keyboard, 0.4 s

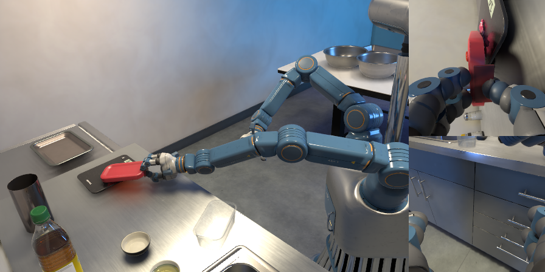R 102 755 1225, -39 26 -88, -92 0 40, 110, tips 0 -67 116, 15 66 117, -15 66 117. L -278 696 1084, -98 13 12, 13 99 4, 11, tips 0 18 115, 15 -16 117, -15 -17 117. Camera 751, -5 47 88, 100 10 0

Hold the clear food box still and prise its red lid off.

R> x1 L> a4 w2 x11
